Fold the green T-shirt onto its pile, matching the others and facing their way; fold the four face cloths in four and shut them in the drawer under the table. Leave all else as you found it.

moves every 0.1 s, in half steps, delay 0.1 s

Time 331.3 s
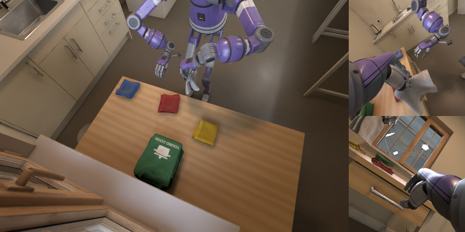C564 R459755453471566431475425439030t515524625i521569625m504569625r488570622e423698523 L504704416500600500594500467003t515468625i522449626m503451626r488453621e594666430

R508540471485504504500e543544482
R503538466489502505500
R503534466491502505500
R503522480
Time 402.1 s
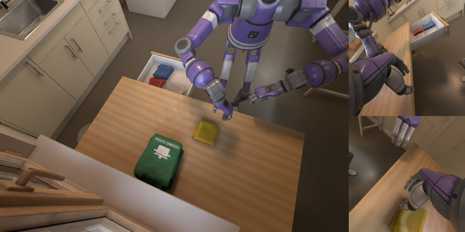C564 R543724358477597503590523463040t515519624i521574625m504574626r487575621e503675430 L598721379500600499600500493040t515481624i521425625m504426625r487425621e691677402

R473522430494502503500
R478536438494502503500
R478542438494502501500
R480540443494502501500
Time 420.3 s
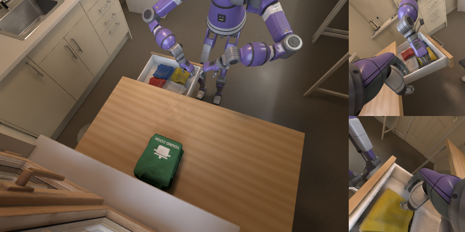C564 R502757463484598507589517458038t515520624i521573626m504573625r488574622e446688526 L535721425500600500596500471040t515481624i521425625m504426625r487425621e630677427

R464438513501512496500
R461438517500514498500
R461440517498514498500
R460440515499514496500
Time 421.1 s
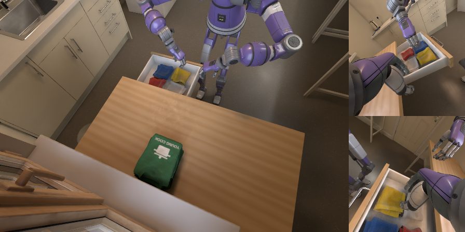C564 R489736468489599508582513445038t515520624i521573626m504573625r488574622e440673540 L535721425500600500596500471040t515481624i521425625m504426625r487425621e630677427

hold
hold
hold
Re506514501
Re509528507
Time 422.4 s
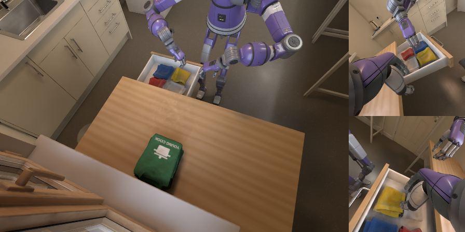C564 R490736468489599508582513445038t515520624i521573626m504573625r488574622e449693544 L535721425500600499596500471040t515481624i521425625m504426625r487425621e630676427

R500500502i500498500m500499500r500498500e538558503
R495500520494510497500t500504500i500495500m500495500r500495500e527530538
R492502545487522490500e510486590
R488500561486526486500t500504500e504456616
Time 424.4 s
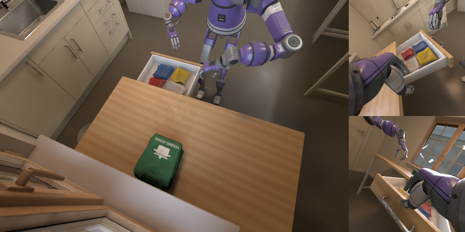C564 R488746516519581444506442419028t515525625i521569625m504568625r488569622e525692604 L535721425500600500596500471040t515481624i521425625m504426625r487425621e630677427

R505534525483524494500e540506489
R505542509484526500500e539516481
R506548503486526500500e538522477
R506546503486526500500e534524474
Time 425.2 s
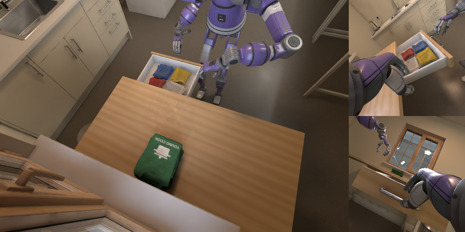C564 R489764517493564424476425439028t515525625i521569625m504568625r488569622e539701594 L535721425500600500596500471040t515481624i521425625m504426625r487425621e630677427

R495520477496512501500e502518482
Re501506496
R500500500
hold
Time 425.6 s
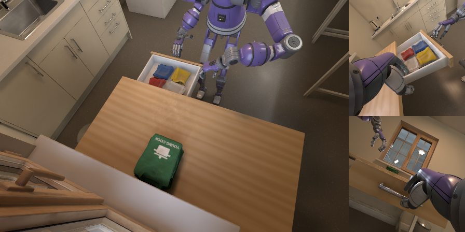C564 R488767514489563423473423442028t515525625i521569625m504568625r488569622e540704591 L535721425500600500596500471040t515481624i521425625m504426625r487425621e630677427

R499502496
R498510488e486506500
R497518477e474510500
R496524473e470514498
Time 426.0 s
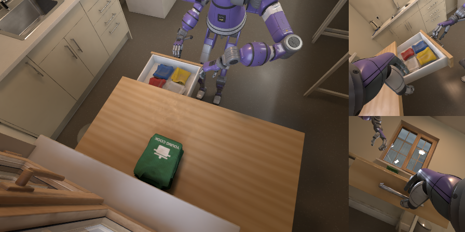C564 R488768512489563423474423442028t515525625i521569625m504568625r488569622e538704591 L535721425500600499596500471040t515481624i521425625m504426625r487425621e630677427

R495520477e474512496
R498512488e486506498
Re496500499
R500500500
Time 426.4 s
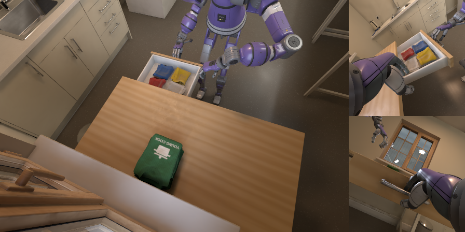C564 R487772508489563423474423442028t515525625i521569625m504568625r488569622e533707591 L535721425500600500596500471040t515481624i521425625m504426625r487425621e630677427

hold
Rt500505500i500496500m500496500r500495500
Rt500506500i500495500m500495500r500494500
Rt500506500i500495500m500495500r500494500
Rt500505500i500495500m500495500r500494500
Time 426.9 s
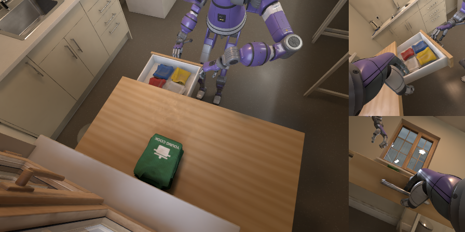C564 R487771508489563423474423442020t515530625i521565625m504564625r488564622e533707591 L535721425500600500596500471040t515481624i521425625m504426625r487425621e630677427

Rt500505500i500495500m500495500r500494500
Rt500505500i500494500m500495500r500494500
Rt500505500i500494500m500495500r500494500
Rt500505500i500499500m500495500r500494500
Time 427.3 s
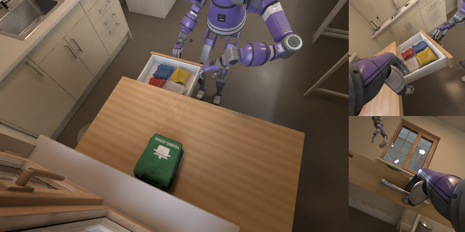C564 R487771508489563423474423442008t515536625i521559626m504558625r488557622e533707591 L535721425500600500596500471040t515481624i521425625m504426625r487425621e630676427

Rt500505500i500500499m500495500r500494499
Rt500506500m500495500r500500499
Rt501512495i499490497m500497498r500496498
Rt503527486i499480493m501493495r501494497
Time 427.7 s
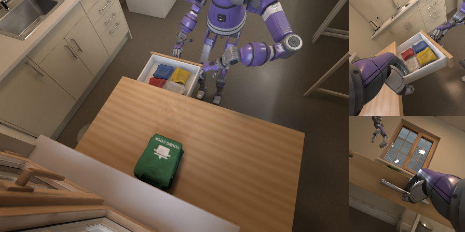C564 R487771508489563423474423442002t515540625i521559625m504554626r487554622e533707591 L535721425500600500596500471040t515481624i521425625m504426625r487425621e630676427

Rt506539474i498472487m501489492r501492497
Rt506538475
Ri497474486
R502492502t505535478i497473486m500491496r501495498
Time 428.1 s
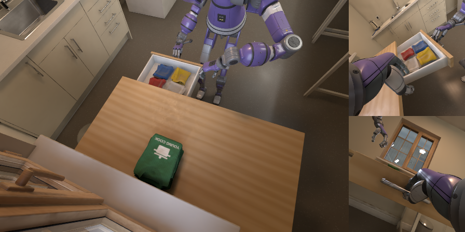C564 R487772507489563423473424441000t516545622i522556625m504551623r488551621e533707590 L535721425500600500596500471040t515481624i521425625m504426625r487425621e630676427

R498492498
R495494489500502502500m501492496e489500505
R491492481i498475487m502495497e479502505
R486490470t507536477m502495497e473504502
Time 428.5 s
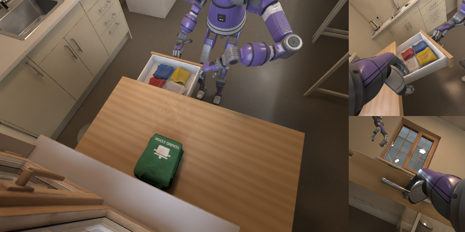C564 R486773506488563424473424441000t515545622i521552624m504547622r488547619e531707591 L535721425500600500596500471040t515481624i521425625m504426625r487425621e630677427

R480490457498500502500e468512496
R477488448495502503500e465516491
R476488442i498478488e467518487
R474490440m499494497
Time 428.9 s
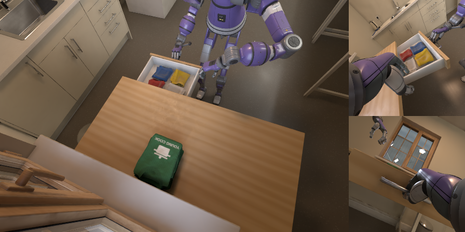C564 R483773499486562423474423442000t515545622i521551624m506547622r489546619e524710589 L535721425500600499596500471040t515481624i521425625m504426625r487425621e630677427

R474490438498500502500
R474488440497502504500
R474488440
R474488440
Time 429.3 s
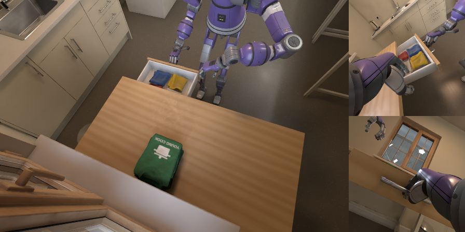C564 R479773489485562423474422443000t515545622i521551624m504546622r489546619e522714585 L535721425500600499596500471040t515481624i521425625m504426625r487425621e630677427

R474488440497502504500
R474488438
R474488438
R474488438498500502500
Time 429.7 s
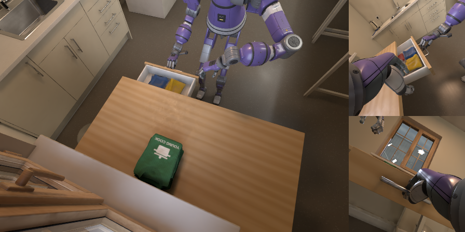C564 R473773477483561422474421444000t515546622i521551624m504546622r489546619e517720576 L535721425500600499596500471040t515481624i521425625m504426625r487425621e630677427

R474488438497502504500t507536477
R474488438
R474488440498502502500
R474488440
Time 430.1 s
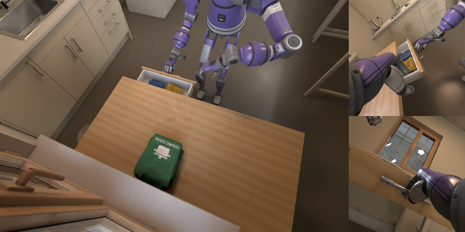C564 R469773466481560422475421445000t515546622i521551624m504546622r489546619e514725568 L535721425500600499596500471040t515481624i521425625m504426625r487425621e630677427

R476488438497502504500
R474488438
R474488438
R474488440498502502500
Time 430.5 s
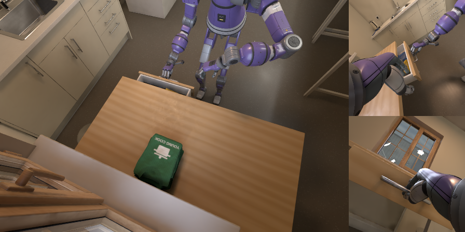C564 R464773455480559422475420446000t514546622i521551624m504546622r489546619e510728558 L535721425500600499596500471040t515481624i521425625m504426625r487425621e630677427

R477488444
R479488447500502502500
R481488451499500504500
R484488457
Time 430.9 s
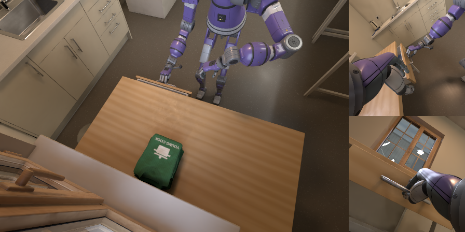C564 R460773445478558422475419446000t514546622i522551624m504546622r489546619e507729550 L535721425500600499596500471040t515481624i521425625m504426625r487425621e630677427

R485488462498500502500
R487488466
R488488470
R489488474500502502500
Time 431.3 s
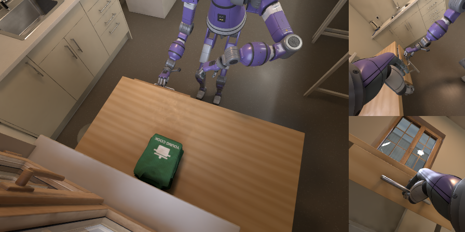C564 R457773440477558421476419447000t514546622i522551624m504546622r489546619e505730545 L535721425500600499596500471040t515481624i521425625m504426625r487425621e630677427

R493488481
hold
R497488490
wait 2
R494492485
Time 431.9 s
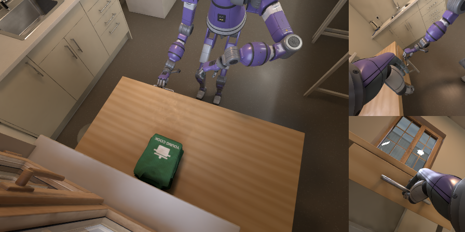C564 R457773438476558422476419447000t514546622i522551624m504546622r489546619e505730543 L535721425500600499596500471040t515481624i521425625m504426625r487425621e630677427

R493496481
R492494483
hold
hold
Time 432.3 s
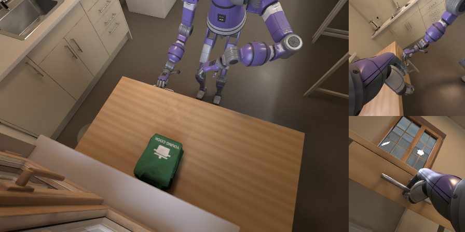C564 R456774436476558422476418447000t514547622i522551624m504546622r489546619e504730541 L535721425500600500596500471040t515481624i521425625m504426625r487425621e630677427

R495490489
R494490485
R494490487
hold
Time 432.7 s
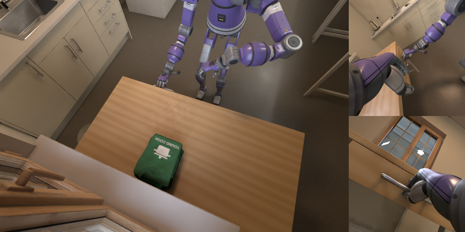C564 R455774435476558422476418447000t514547622i522551624m504546622r489546619e504730540 L535721425500600499596500471040t515481624i521425625m504426625r487425621e630677427

R495490489
hold
R495490489
R494490485
R491490481
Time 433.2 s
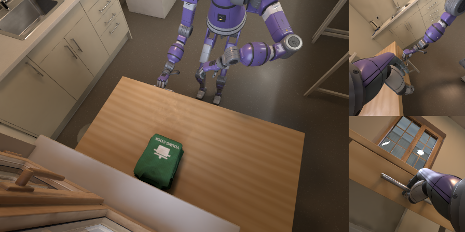C564 R455774435476558422476418447000t514547622i522551624m504546622r489546619e503730540 L535721425500600499596500471040t515481624i521425625m504426625r487425621e630677427

hold
hold
hold
R494490485
R493490481
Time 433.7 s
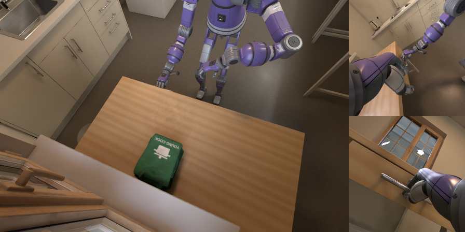C564 R455774434476558422476418447000t514547622i522551624m504546622r489546619e503730538 L535721425500600499596500471040t515481624i521425625m504426625r487425621e630677427

R492490483
hold
hold
hold
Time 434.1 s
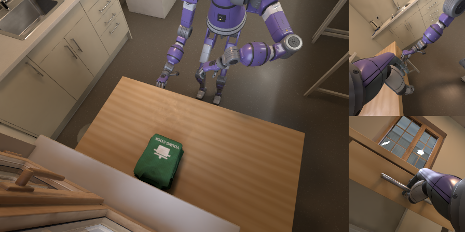C564 R454774432476558422476418447000t514547622i522551624m504546622r489546619e502730537 L535721425500600499596500471040t515481624i521425625m504426625r487425621e630677427

R494490487
R492490483
R492490483
hold
hold
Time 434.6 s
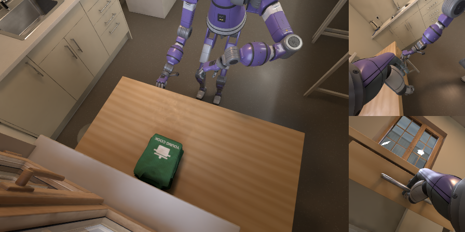C564 R453774431476558422476418447000t514547622i522551624m504546622r489546619e502730536 L535721425500600500596500471040t515481624i521425625m504426625r487425621e630677427

hold
R494490487
R492490483
R492490483
hold
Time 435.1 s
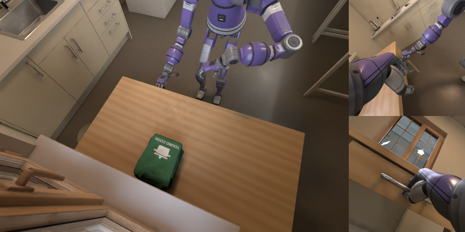C564 R453774430476558422476418447000t514547622i522551624m504546622r489546619e501730535 L535721425500600499596500471040t515481624i521425625m504426625r487425621e630677427

hold
R492490485
R491490481
hold
hold
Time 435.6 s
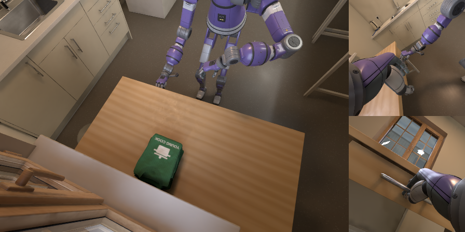C564 R453774430476557422476418447000t514547622i522550624m504546622r489546619e501730534 L535721426500600499596500471040t515481624i521425625m504426625r487425621e630677427

hold
R495494489t506530482i498483491m500498498r500502501
R499496496t503510494i499497497m500509501r499511502
R498498498t501484502i500514501m500520503r499519502
R498496498t501475503i500517501m499522504r499521502
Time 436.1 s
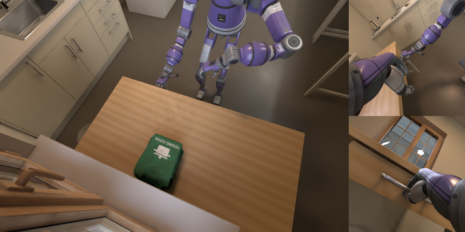C564 R453774430476557422476418448000t514547621i521553624m504548621r488553620e501730534 L535721425500600499596500471040t515481624i521425625m504426625r487425621e630677427

R498494498t500475504i500517502m500523505r499517501
R497490494t500487502i500514502m500524505r500514501
R497490492t500496500i500512501m501522503r500512501
R497488490i500512501m500522503r500510501
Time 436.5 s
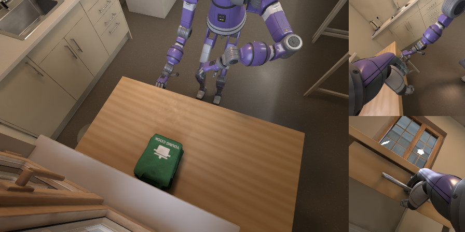C564 R454775432476558422476419447027t515523625i521566625m504563623r488569620e502730536 L535721425500600499596500471040t515481624i521425625m504426625r487425621e630677427

R497486490i500511501m500521503r500509501
R497486490m500520503
R497486490i500508501m500518503r500505501
R497486492m499516503
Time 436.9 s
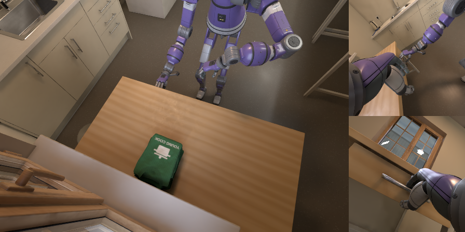C564 R454774433476558422476418447035t515523624i521573625m505572624r488576621e503730538 L535721425500600499596500471040t515481624i521425625m504426625r487425621e630677427

R497488492m499515503r499501501
R499488496i501504501r499500501
R500484500m499513503r500498501
R503482506i501502501m500511503r500496500
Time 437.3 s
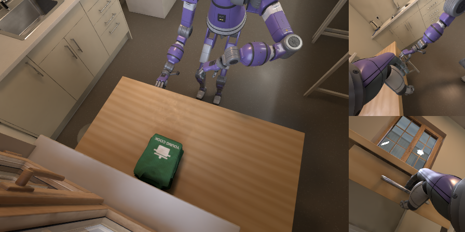C564 R454772433476557422476418448038t515522624i521576626m504576625r487577622e503730540 L535721425500600499596500471040t515481624i521425625m504426625r487425621e630677427

R508480515i500498500m500508502r500496499
R511478524i500495499m500504501r500497499
R514474532i499495499m500494499
R517470541m500489498
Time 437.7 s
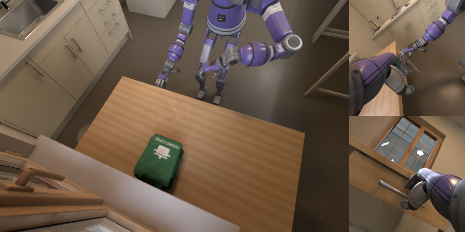C564 R456768437476557422476418447041t515522624i521574626m504584628r487572622e505730548 L535721425500600500596500471040t515481624i521425625m504426625r487425621e630677427

R516468547502498498500i500498500m500490498
R511468550504496499500m500494499
R511466552504496499500
R511466552505494497500
